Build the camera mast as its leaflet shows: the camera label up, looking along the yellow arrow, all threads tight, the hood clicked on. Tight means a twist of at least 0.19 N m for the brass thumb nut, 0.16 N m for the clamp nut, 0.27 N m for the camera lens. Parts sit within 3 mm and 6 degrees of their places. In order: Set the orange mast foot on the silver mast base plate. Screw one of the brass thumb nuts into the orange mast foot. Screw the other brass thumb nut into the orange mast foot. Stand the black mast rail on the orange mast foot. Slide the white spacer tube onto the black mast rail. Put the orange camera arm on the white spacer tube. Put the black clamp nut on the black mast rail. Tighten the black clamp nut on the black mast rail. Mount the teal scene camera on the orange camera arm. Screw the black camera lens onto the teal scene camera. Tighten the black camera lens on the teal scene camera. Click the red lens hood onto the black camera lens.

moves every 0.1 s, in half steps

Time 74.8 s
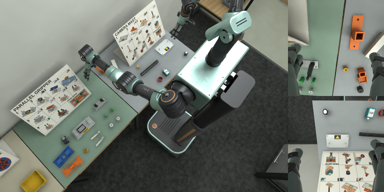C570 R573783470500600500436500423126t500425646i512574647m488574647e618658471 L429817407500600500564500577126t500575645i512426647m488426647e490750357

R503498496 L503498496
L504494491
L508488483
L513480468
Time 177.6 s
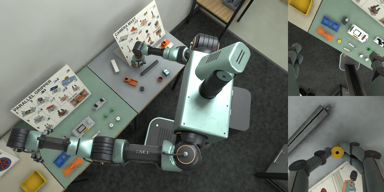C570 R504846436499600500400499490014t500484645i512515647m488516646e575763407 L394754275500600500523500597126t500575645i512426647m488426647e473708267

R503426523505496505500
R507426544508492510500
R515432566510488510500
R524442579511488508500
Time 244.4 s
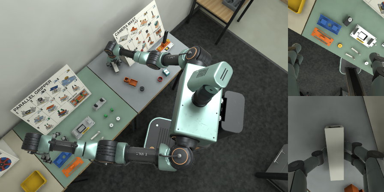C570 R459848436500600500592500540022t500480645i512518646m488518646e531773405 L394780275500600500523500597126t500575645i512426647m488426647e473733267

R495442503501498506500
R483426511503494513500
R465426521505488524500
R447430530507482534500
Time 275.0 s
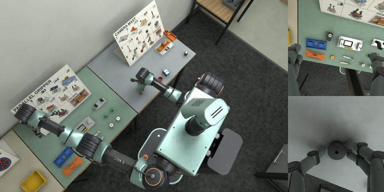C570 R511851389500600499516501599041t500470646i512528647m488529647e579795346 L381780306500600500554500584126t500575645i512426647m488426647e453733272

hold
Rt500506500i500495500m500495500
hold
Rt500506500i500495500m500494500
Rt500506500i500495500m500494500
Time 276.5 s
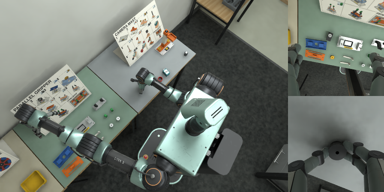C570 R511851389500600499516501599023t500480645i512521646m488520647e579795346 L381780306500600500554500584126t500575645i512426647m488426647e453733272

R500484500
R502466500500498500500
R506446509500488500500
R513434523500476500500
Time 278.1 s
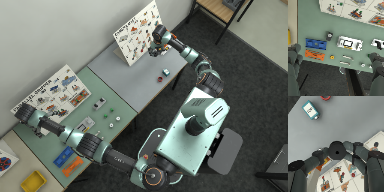C570 R536813444500600499402500480023t500480645i512521646m488520647e599770397 L381779307500600500554500584126t500575645i512426647m488426647e453733272

R540456580502412498500
R538456580502414500500
R539456578502416500500
R539456576500416500500
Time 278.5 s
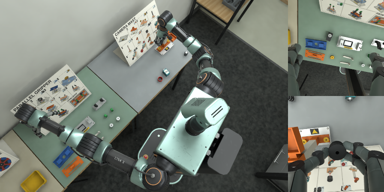C570 R544803462500600500434500425023t500480645i512521646m488520647e599760405 L381779307500600500554500584126t500575645i512426647m488426647e453733272

R538460573500420498500t500528487i500477491m500477490
R534462571502422498500
R533462566502426500500
R532466560502432500500
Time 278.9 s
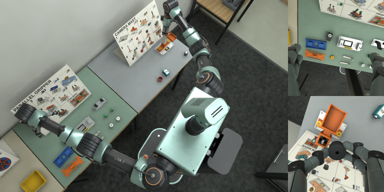C570 R551796479499600499486499401023t500480645i512521646m488520646e593752411 L381780307500600500554500584126t500575645i512426647m488426647e453733272

R523480544502446498500
R515496528502464498500
R508508512502482498500
R502510500
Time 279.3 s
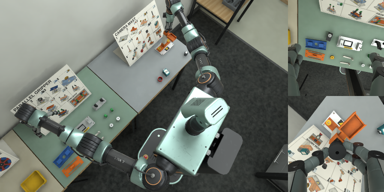C570 R554796485500600500509500400023t500480645i512521646m488520646e588748413 L381779307500600500554500584126t500575645i512426647m488426647e453733272

hold
hold
hold
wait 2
R499496494
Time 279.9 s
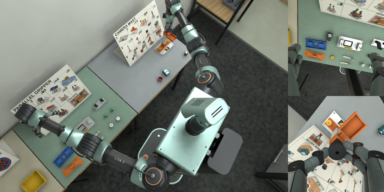C570 R554796485500600500509500400023t500480645i512521646m488520646e588749413 L381779307500600500554500584126t500575645i512426647m488426647e453733272

R500496492
hold
hold
hold
R503500496500500502500
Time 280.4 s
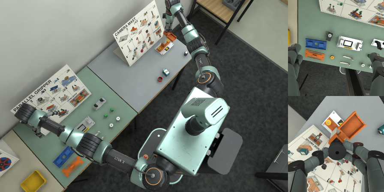C570 R554796484500600500509500400023t500480645i512521646m488520646e588749413 L381779307500600500554500584126t500575645i512426647m488426647e453733272

R502504498
R502508498
R501508496
R501508496
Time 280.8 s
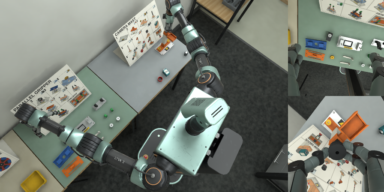C570 R554798485499600500509500400023t500480645i512521646m488520646e588749413 L381779307500600500554500584126t500575645i512426647m488426647e453733272

R501508496
R501508496
R501508496
R501508496
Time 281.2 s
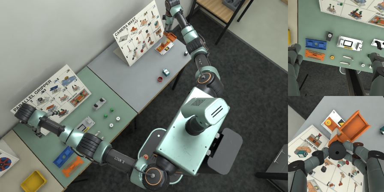C570 R554801485499600500509500400023t500480645i512521646m488520646e588750412 L381779307500600500554500584126t500575645i512426647m488426647e453733272

R501506496
R501504494
R501504496
R501498496
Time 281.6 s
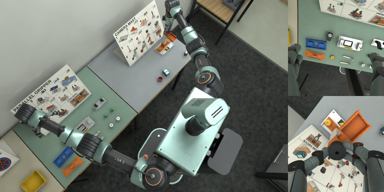C570 R554802484500600500509500400023t500480645i512520646m488520646e588750412 L381779306500600500554500584126t500575645i512426647m488426647e453733272

hold
hold
hold
hold
hold
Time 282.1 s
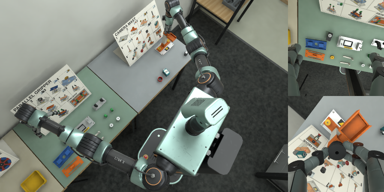C570 R554802484500600500509500400023t500480645i512520646m488520646e588750412 L381779307500600500554500584126t500575645i512426647m488426647e453733272

R502498498500508500500
R502498498500546500500
R501500496500588500500
R503500496500606500500
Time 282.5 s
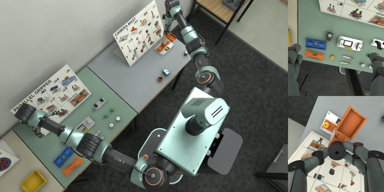C570 R554802484500600499475499403023t500480645i512520646m488520646e587750412 L381779307500600500554500584126t500575645i512426647m488426647e453733272

R503498496500612500500
R503498496500614500500
R503500495500614500500
R503500495500612500500
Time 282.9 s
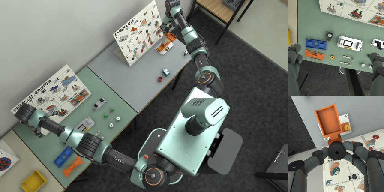C570 R554802484499600499410499456023t500480645i512520646m488520646e588750412 L381780307500600500554500584126t500575645i512426647m488426647e453733272

R501498494500610500500
R501498494500612500500
R501500496500610500500
R501500496498612500500
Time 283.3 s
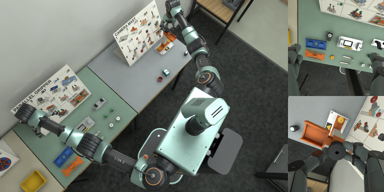C570 R554802484499600500408499538023t500480645i512520646m488520646e589750412 L381779307500600500554500584126t500575645i512426647m488426647e453733272

R499498494498610500500
R499498494500610500500
R501500494500614500500
R501500496500612500500
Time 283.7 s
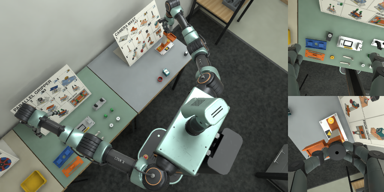C570 R554802484499600500467500594023t500480645i512520646m488520646e589751412 L381779307500600500554500584126t500575645i512426647m488426647e453733272

R499498496498614500500t500527488m500477490
R499498496498612500500
R499500496500610500500
R499500496500612500500
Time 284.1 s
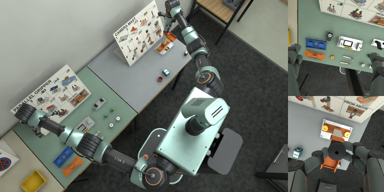C570 R554802484499600500549501587023t500479645i512520646m488519646e589751412 L381779307500600500554500584126t500575645i512426647m488426647e453733272

R499498496500612500500
R498498498498612500500
R500500498498612500500
R500500498500614500500
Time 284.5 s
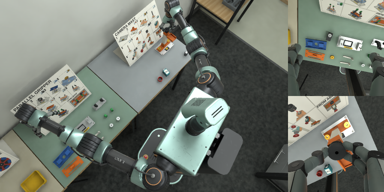C570 R553802484500600499598501520023t500479645i512520646m488519646e588750412 L381779307500600500554500584126t500575645i512426647m488426647e453733272

R500498498500614500500
R500498498500612500500
R500500498500602500500t500522491i500483493m500483493
R500500498500566500500t500508497i500494498m500494498
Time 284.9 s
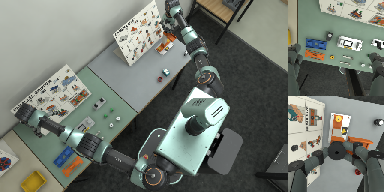C570 R553802484499600499581500441023t500479645i512520646m488519646e587750412 L381779307500600500554500584126t500575645i512426647m488426647e453733272

R501498496500524500500t500499500i500501500m500501500
Rt500498500i500502500m500502500
R503500496500494500500t500497500i500503500m500503500
R503498496502454500500t500496500i500504500m500503500
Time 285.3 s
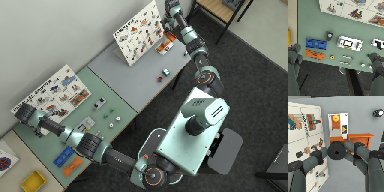C570 R553802484500600499575500434029t500477645i512523646m488522646e587750412 L381779307500600500554500584126t500575645i512426647m488426647e453733272

R503494496502410500500m500503500
R503492496502390500500
R501494496500388500500t500499500m500502500
R501496494500390500500t500499500
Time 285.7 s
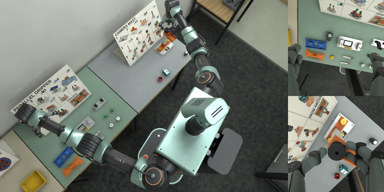C570 R553802484500600499600500503035t500473645i512526646m488525646e588750412 L381779307500600500554500584126t500575645i512426647m488426647e453733272

R501496494500388502500
R503498495502390500500
R501498494502386500500
R501496494500388500500
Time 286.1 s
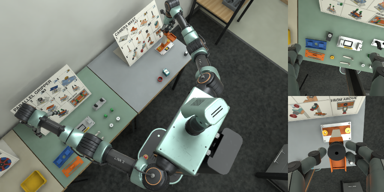C570 R554802484500600500564500577036t500473645i512526646m488526646e589751412 L381779307500600500554500584126t500575645i512426647m488426647e453733272

R501496496500388500500
R503498496500390500500
R503498496500388502500
R503496496500388502500
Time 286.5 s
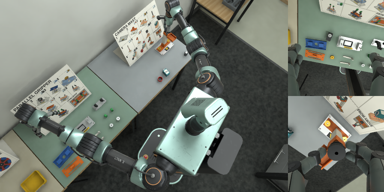C570 R554802484499600499484501599036t500473645i512526646m488526646e588750412 L381780307500600500554500584126t500575645i512426647m488426647e453733272

R503496496502386500500
R503496496502388500500
R503496496500390500500
R503498496500388500500
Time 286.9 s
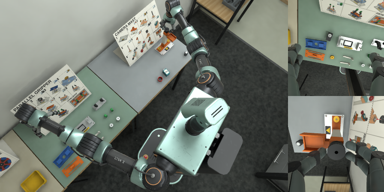C570 R554802484499600499415500552036t500473645i512526646m488526646e589750412 L381779307500600500554500584126t500575645i512426647m488426647e453733272

R501498496502390500500
R501496496502390500500
R500496498500388500500
R500498498500388500500
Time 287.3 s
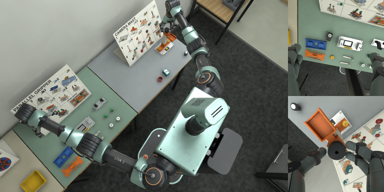C570 R554802484499600499404499471036t500473645i512526646m488526646e588750412 L381779307500600500554500584126t500575645i512426647m488426647e453733272

R501498496500386500500
R501496496502388500500
R500496498502388500500
R500496498502388500500
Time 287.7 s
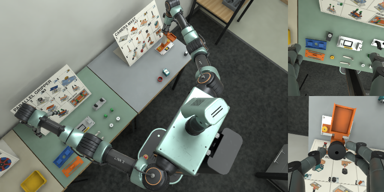C570 R554802484499600500460499408036t500473645i512526646m488526646e588750412 L381779307500600500554500584126t500575645i512426647m488426647e453733272

R499496496500398500500t500504500i500497500m500496500
R499498496500434500500t500505500i500496500
R501498496500478500500i500496500m500496500
R503496496500496500500t500505500i500496500m500496500
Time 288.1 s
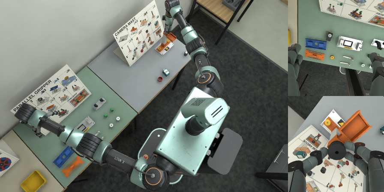C570 R554802484499600499509499400029t500476645i512523646m488523646e587750412 L381780307500600500554500584126t500575645i512426647m488426647e453733272

Rt500499500i500501500m500496500
Rt500505498i500497499m500497499
Rt500516494i500488496m500489496
Rt500526488i500480493m500482493
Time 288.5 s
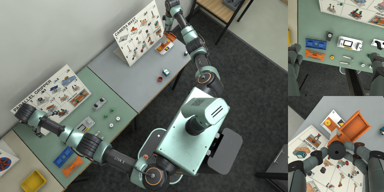C570 R554802484499600499509499400026t500478645i512522646m488521646e587750412 L381779307500600500554500584126t500575645i512426647m488426647e453733272

Rt500520492i500484495m500485495
Rt500520492m500485495
Ri500483495
Rt500520492m500484495
Ri500482494
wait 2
R503496495502548500500
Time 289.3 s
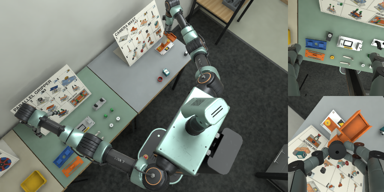C570 R554802484500600499509499400024t500480645i512522646m488520646e587750412 L381779307500600500554500584126t500575645i512426647m488426647e453733272

R503496495500594500500
R503496495500608500500
R501496496500612500500t500521491m500484494
R503496495500612500500t500523490i500481493m500483493
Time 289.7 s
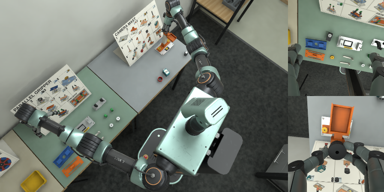C570 R554802484499600499436499423024t500479645i512522646m488520646e588750412 L381779307500600500554500584126t500575645i512426647m488426647e453733272

R501496494500610500500t500525488i500479492m500480492
R501496494500610500500t500527487i500477491m500479491
R501496494500614500500m500479492
R501496494500612500500
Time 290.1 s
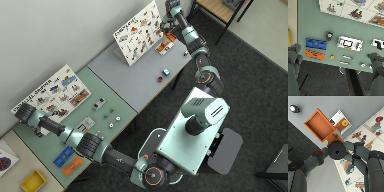C570 R554802484499600500400499497024t500480645i512522646m488520646e589750412 L381779307500600500554500584126t500575645i512426647m488426647e453733272

R501496494500610500500
R501496494498610500500
R501496494498612500500
R499496494500612500500
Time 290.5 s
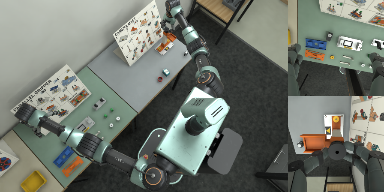C570 R554802484499600499431500573024t500480645i512522646m488520646e589750412 L381779307500600500554500584126t500575645i512426647m488426647e453733272

R499496494500612500500
R499496496500612500500
R499496496500612500500
R499496496500610500500
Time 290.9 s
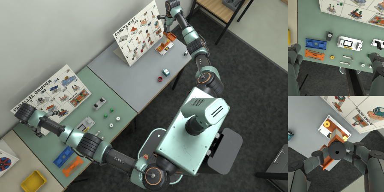C570 R554802484499600500510500599024t500480645i512521646m488520646e589751412 L381779307500600500554500584126t500575645i512426647m488426647e453733272

R501496496498610500500
R501496496498610500500
R500496498500612500500
R500496498500612500500
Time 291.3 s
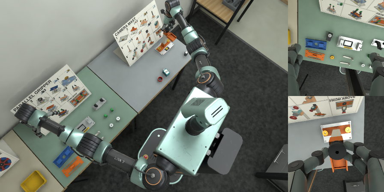C570 R554802484499600499581501558024t500480645i512521646m488520646e588750412 L381779307500600500554500584126t500575645i512426647m488426647e453733272

R501496496500612500500
R501496496500612500500
R500496498500612500500
R500496498500610500500
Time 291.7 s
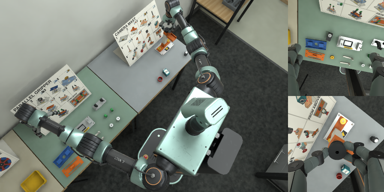C570 R554802484499600500597501477024t500480645i512521646m488520646e588750412 L381779307500600500554500584126t500575645i512426647m488426647e453733272

R503494496500602500500t500521491i500483494m500484494
R503494496500564500500t500507498i500494499m500495499
R503496496500524500500t500499500i500501500m500501500
Rt500498500i500502500m500502500
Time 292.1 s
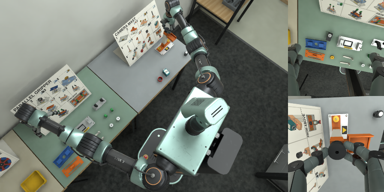C570 R554802484499600499574500433026t500478645i512522646m488521646e588750412 L381779307500600500554500584126t500575645i512426647m488426647e453733272

R501496496500494500500t500497500i500503500m500503500
R501496496500454500500i500503500
R501498494502412500500
R501498494502392500500i500501500
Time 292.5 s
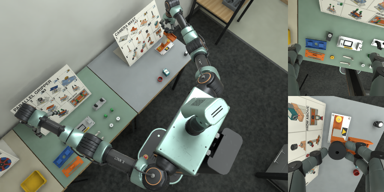C570 R554802484499600500592500461032t500475645i512526646m488524646e588750412 L381780307500600500554500584126t500575645i512426647m488426647e453733272

R501496494500386500500t500499500m500501500
R501496494500388500500t500498500m500502500
R501498494500388502500
R501496494500390502500t500498500m500502500
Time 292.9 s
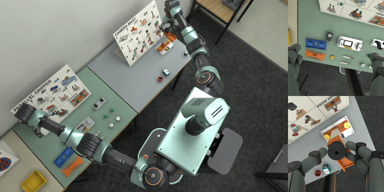C570 R554802484499600499590501544035t500474645i512526646m488525646e588750412 L381779307500600500554500584126t500575645i512426647m488426647e453733272

R501496496502388500500i500501500
R503496495502388500500
R503496495500390500500
R503498496500390500500
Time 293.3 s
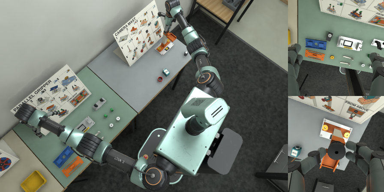C570 R554802484500600499526501596037t500473645i512527646m488526646e589750412 L381779307500600500554500584126t500575645i512426647m488426647e453733272

R501498496502388500500
R501496496502390500500
R503496496500386500500
R503498496500386500500
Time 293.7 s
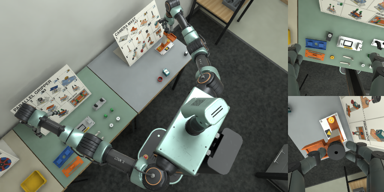C570 R554802484500600500444500583037t500473645i512527646m488526646e589750412 L381779307500600500554500584126t500575645i512426647m488426647e453733272

R503498496500390500500
R503496496500388500500
R501496496500388500500
R501498496502390500500
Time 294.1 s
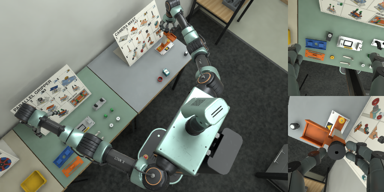C570 R554802484500600499401500513037t500473645i512527646m488526646e589750412 L381779307500600500554500584126t500575645i512426647m488426647e453733272

R500498498502388502500
R502496498500388500500
R501496496500390500500
R499496496502386500500
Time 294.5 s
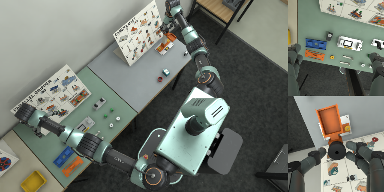C570 R554802484499600499425499433037t500473645i512527646m488526646e588750412 L381779307500600500554500584126t500575645i512426647m488426647e453733272

R500496498502390500500
R500496498500390500500
R499496496500394500500t500504500i500496500m500496500
R501498496502436500500i500495500m500495500
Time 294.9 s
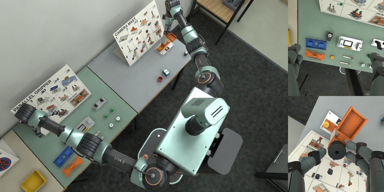C570 R554802484499600499498499400036t500473645i512526646m488526646e587750412 L381779307500600500554500584126t500575645i512426647m488426647e453733272

R501498496502476500500t500504500
Rt500504500i500495500m500495500
R501496496500500500500t500504500i500495500m500495500
Rt500499500i500499500m500498500
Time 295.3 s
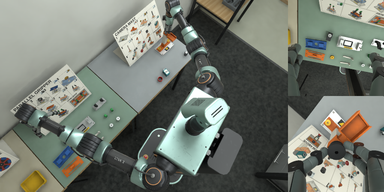C570 R554802484499600499509500400027t500477646i512522647m488521647e588750412 L381779307500600500554500584126t500575645i512426647m488426647e453733272

Rt500510496i500492497m500493497
R503498495500508500500t500521491i500484494m500485494
R503498495500548500500t500530486i500478491m500479491
R503496496500590500500t500528487
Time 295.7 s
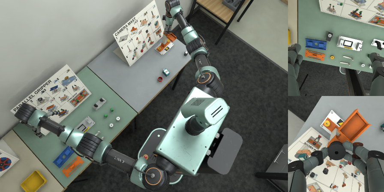C570 R554802484499600499493499400024t500479644i512520646m488520646e588750412 L381780307500600500554500584126t500575645i512426647m488426647e453733272

R503496496500606500500i500478491m500479491
R503496495500612500500m500478491
R503496495500614500500
R501496494500612500500
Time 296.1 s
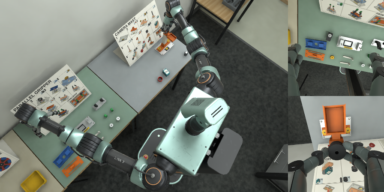C570 R554802484499600499422499437023t500479644i512520646m488520646e589750412 L381779307500600500554500584126t500575645i512426647m488426647e453733272

R501496494500612500500
R501496494500610500500
R501496494498614500500
R501496494498612500500
